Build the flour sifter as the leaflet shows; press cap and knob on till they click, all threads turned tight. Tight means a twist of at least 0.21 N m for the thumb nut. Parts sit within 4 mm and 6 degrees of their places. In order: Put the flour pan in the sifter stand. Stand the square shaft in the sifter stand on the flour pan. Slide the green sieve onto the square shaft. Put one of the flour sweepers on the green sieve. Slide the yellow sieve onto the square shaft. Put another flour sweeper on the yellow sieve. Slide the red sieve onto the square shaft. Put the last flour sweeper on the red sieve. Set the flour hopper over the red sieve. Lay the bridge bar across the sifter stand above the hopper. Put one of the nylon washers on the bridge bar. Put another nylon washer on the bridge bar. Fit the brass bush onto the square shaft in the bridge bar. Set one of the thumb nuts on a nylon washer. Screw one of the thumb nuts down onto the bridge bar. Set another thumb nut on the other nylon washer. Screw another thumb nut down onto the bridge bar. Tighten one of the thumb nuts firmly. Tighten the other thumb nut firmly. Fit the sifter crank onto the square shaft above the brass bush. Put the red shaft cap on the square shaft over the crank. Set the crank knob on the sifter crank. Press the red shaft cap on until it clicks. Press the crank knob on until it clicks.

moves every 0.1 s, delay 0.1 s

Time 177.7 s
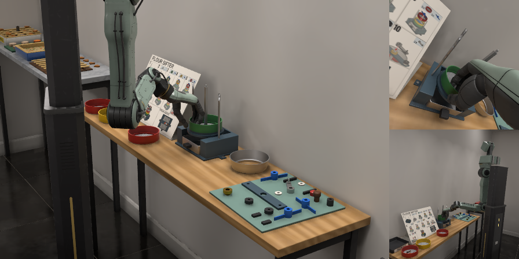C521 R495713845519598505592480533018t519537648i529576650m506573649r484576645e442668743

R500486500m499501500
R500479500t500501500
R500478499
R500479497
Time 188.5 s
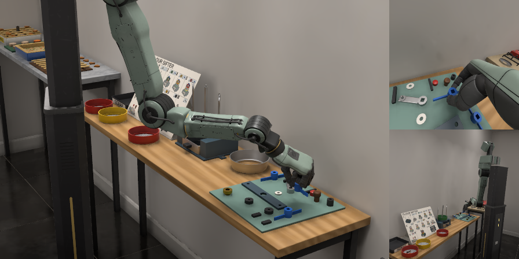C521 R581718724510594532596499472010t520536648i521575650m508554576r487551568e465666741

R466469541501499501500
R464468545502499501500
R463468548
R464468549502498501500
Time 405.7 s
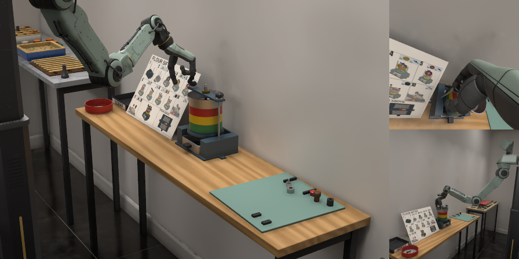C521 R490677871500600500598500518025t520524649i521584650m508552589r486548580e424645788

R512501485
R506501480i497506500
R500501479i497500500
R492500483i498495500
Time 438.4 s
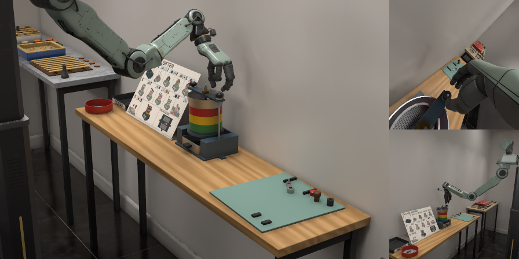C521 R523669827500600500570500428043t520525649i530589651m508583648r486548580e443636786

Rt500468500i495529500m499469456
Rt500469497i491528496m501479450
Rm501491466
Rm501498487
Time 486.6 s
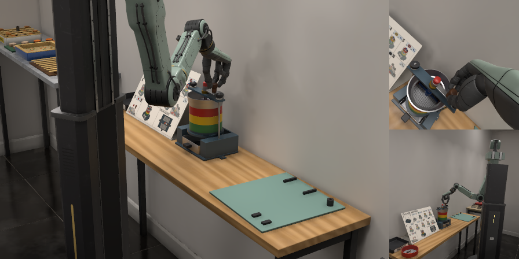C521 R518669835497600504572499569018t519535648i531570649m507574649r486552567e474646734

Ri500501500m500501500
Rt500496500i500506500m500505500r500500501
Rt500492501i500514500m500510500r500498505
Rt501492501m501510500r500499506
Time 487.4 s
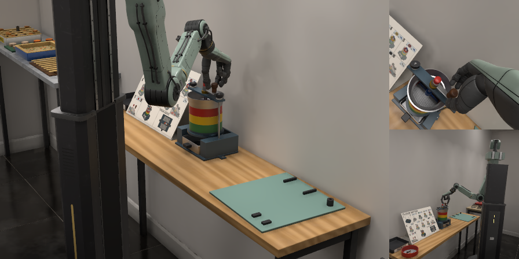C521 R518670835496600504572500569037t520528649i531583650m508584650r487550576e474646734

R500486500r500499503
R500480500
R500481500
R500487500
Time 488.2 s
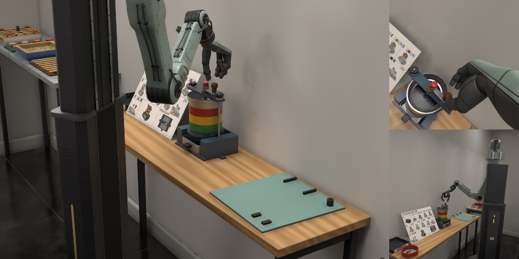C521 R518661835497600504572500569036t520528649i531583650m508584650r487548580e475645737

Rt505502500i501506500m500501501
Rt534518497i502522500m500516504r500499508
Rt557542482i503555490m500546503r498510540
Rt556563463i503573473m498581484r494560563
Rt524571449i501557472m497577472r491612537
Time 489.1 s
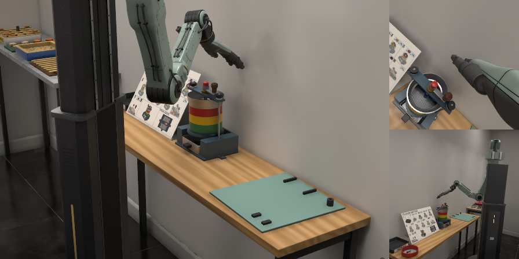C521 R518661835496600504572500569031t572623589i534667621m506678627r477672618e475645737

Rt494475515i488434533m499417519r503442526
Rt482458515i491406525m501381482r507391503
Rt467448504i497418507m503403449r508393456
Rt465455495i501453496m503457450r506438442
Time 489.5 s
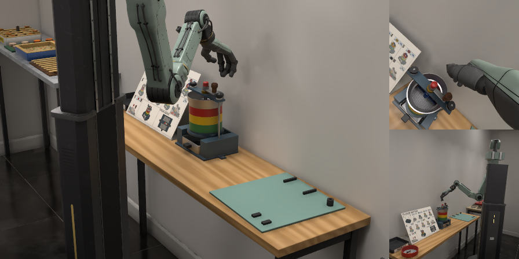C521 R518661835496600504572500569000t553584605i522576653m506560617r484564623e475645738

Rt475471493m501492478
Rt488489494i500497499m500498492r501498489
Rt488492496i499503501m500500494r500500493
R497502504503500498500t489494496i499505500r500501494
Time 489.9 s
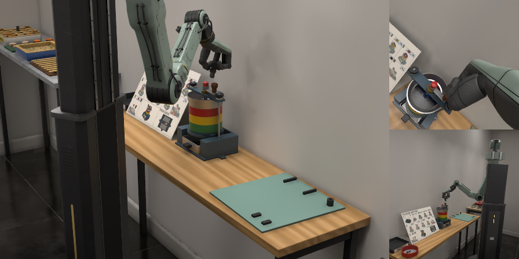C521 R518661835497600504572500569000t540560602i524550646m508552592r487548584e475645737

R491504511508499494500t489491498i499505499
R486507516513498490500t490494495i498507500
R483509518517497488500t495496497i499503500
R484510516516497489500t498499498i499502502
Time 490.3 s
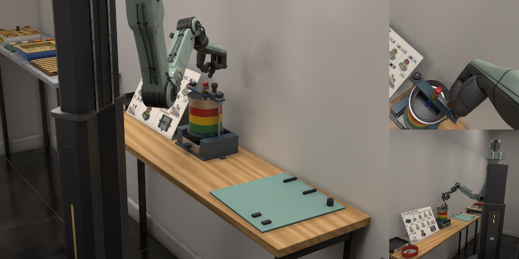C521 R514664842509597521569478569000t529553599i524556646m508553590r487549580e470648730

R489511512510498494500t499499499i499504503
R495509508504499498500t499500499i499500501
Ri500499500
R500501501501500500500i500499500
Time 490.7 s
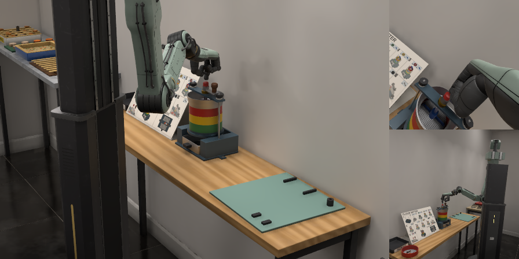C521 R511667847514594530566469568000t527552597i523558648m508552590r487549580e468649726

Rt500501499i500498500
Ri500497500
hold
R500501500i500501500
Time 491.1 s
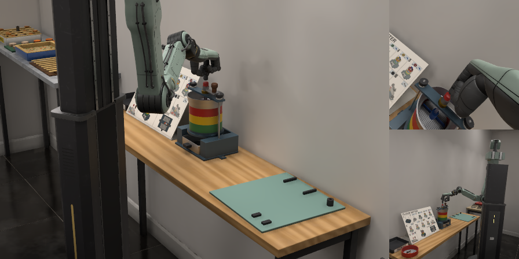C521 R511667846514594531566468568000t527553597i523556648m508552590r487549580e467649726

R500503500
R500504500i500502501
R500505499i500499500
R500505499
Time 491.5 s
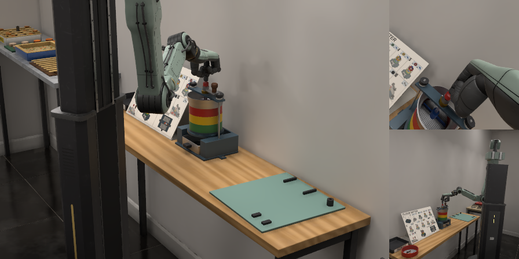C521 R511668847514594531566468568000t528553597i523558649m508552590r487549580e467649725

R500506499i500499500
R500508500
R500509500499500500500
R500511500
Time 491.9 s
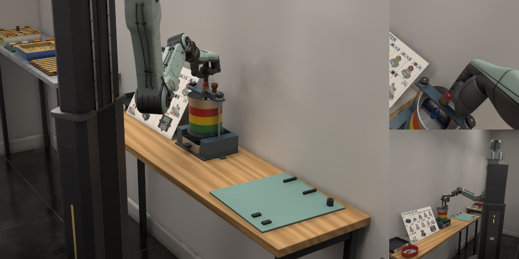C521 R511669846515594531566467568000t527553596i523558649m508552590r487549580e467649725

R500513500
R500514499
R500516499
R500518499i500499500
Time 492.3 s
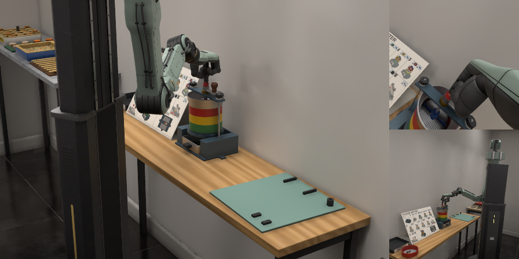C521 R511669847515593532565466567000t527553596i523558649m508552590r487549580e467649724

R500520499
R500522500
R500525500
R501525500i501495499
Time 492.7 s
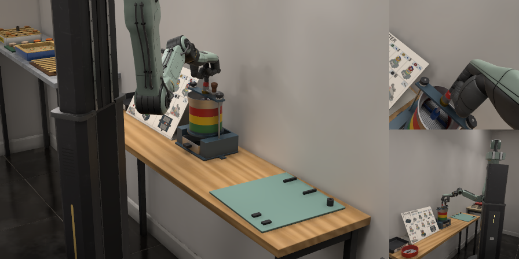C521 R511669847516593534565465567000t528553596i523561650m508552590r487549580e467650724

R501526499
R501502503499500500500i501494498
hold
Ri500497499
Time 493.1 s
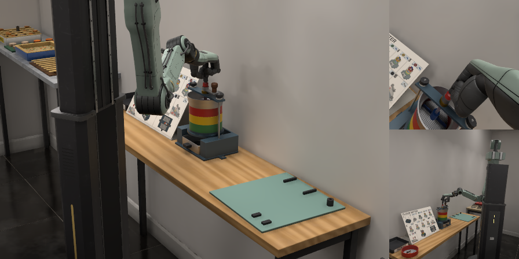C521 R511669847516593534565464567000t527552597i523556648m508552590r487549580e467650724

hold
hold
Ri500499500
Ri500499500
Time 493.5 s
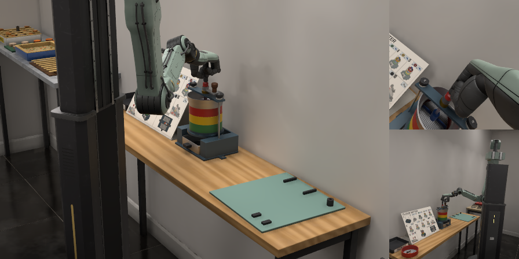C521 R511669847516593534565465567000t527552597i523556649m508552590r487549580e467650724

hold
R501501500i499500500
R501492498
R503482495500500501500i500501500
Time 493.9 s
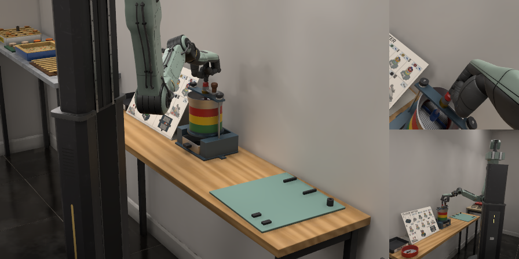C521 R511668847516593533565465567000t527553597i523557649m508552590r487549580e467650724

R507481490
R510488482499501501500i500501500
R514497474499501502500
R516503472499500502500
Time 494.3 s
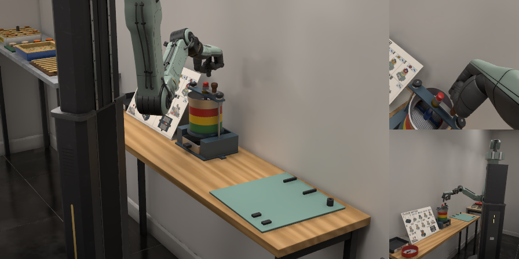C521 R516662840514594533566467567000t527552597i523556648m508552590r487549580e467650721

R512509479
R507510488
R503507495
hold
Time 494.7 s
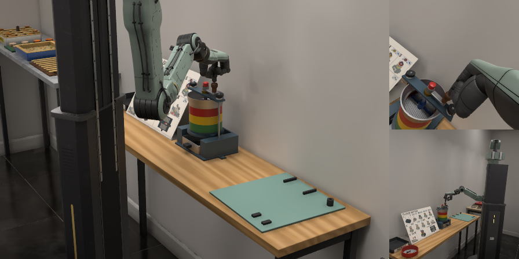C521 R519665833513594532567468567000t527552597i523556648m508552590r487549580e467651715

hold
hold
R500501500
R500503500
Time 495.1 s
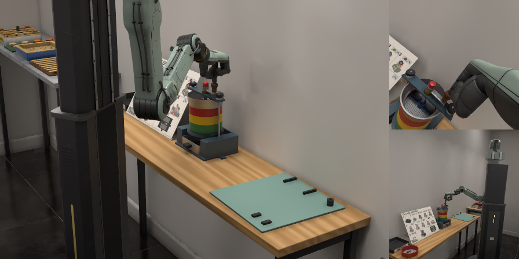C521 R519666833513594532567468567000t527552597i523556648m508552590r487549580e467651715

R500505500
R499506500i499502501
R499507500i499503501
R500509500
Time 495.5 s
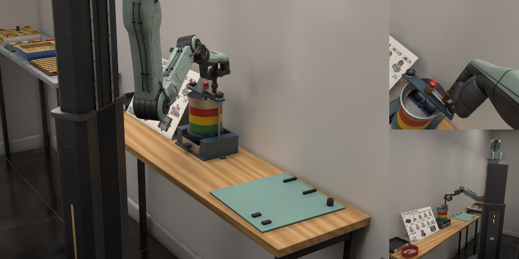C521 R519666833514594533566467567000t527552597i523557649m508552590r487549580e466651715

R500511501
R500513501
R499515501
R499517501
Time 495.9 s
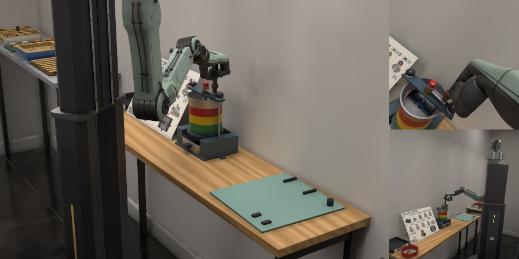C521 R519667833514593534566466567000t527553597i523559649m508552590r487549580e466651714

R500519502i500499500
R501501503499500500500i500499500
R500501502498500501500
hold
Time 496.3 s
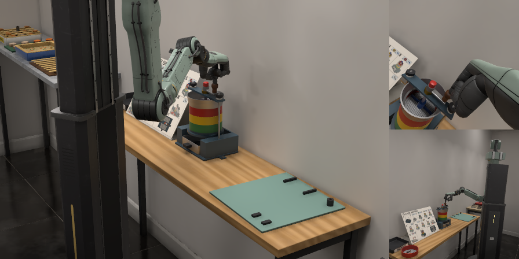C521 R519666833514593534566466567000t527553596i523558649m508552590r487549580e466651714

Ri500499500
hold
hold
hold
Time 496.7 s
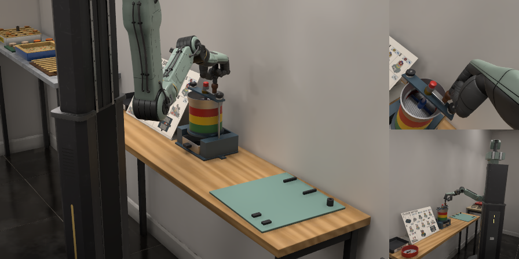C521 R519666833514593533566466567000t528553596i523559649m508552590r487549580e466651714

hold
hold
R499491499499500501500i500498499
R498478499
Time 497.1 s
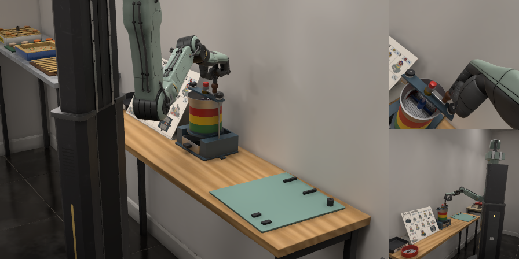C521 R519665833513594533567467567000t528553596i523557649m508552590r487549580e466651715

R493466497i500500501
R485462491499500500500i500500501
R474461483i500501500
R466463478
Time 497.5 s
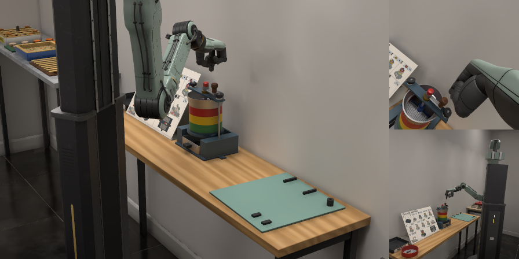C521 R513650829513594532567468567000t528553596i523556648m508552590r487549580e466651717

R468472480i500500501
R476483485i500500501
R488492492
hold
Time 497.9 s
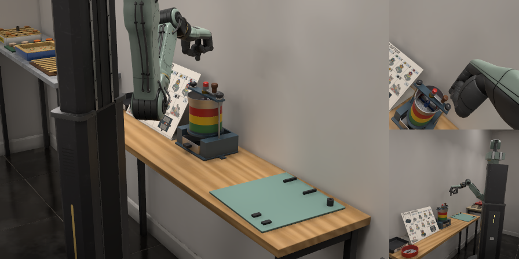C521 R502641822513594532567467567000t528553596i523557649m508552590r487549580e464651715

hold
hold
Rt499501509i499510503m500500504r500499501
Rt497491535i499532506m499502524r500498516
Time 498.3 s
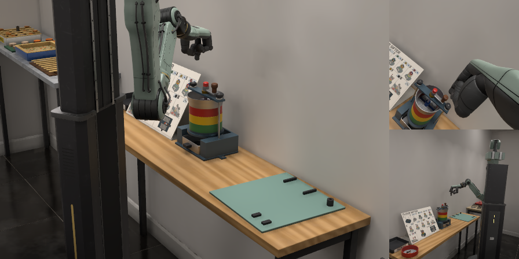C521 R502641823513594532567468567000t527553598i523559649m508552591r487549580e465651715

Rt494462551i501549504m498526549r498511544
Rt494440540i504555497m497564552r497554562
Rt496447517i505538494m499562533r496574547
Rt498468500i503519496m500542510r499563519
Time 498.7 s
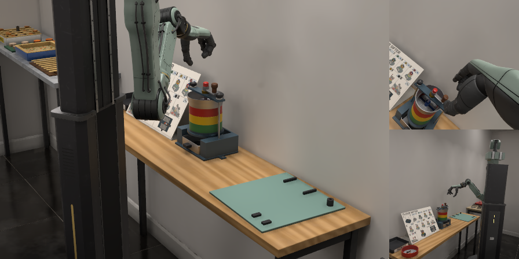C521 R502641823513594532567468567093t521500650i526619651m505606649r483593645e465651715

Rt499487497m500520500r501528500
Rm500510500r501511498
hold
Rt500499500r500504500
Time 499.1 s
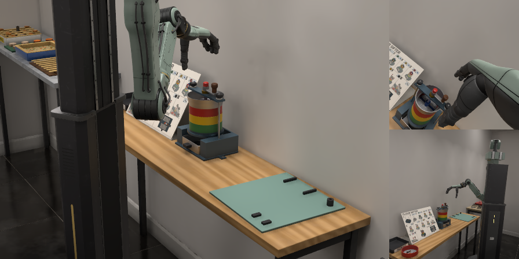C521 R502641823513594532567468567115t520488647i527625649m505625650r484625645e465651715

hold
hold
hold
hold
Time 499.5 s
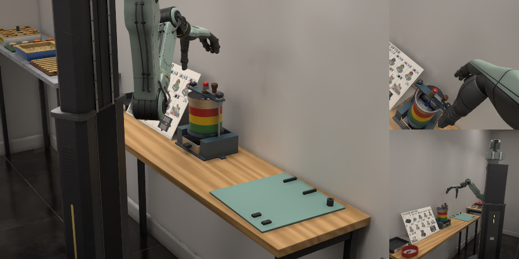C521 R502641823513594532567468567115t520487647i527625649m505625650r484626646e465651715

hold
hold
hold
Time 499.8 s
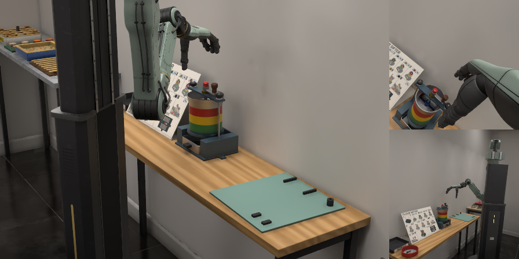C521 R502641823513594532567468567115t520487647i527625649m505625650r484626646e465651715

hold
hold
hold
hold
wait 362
done
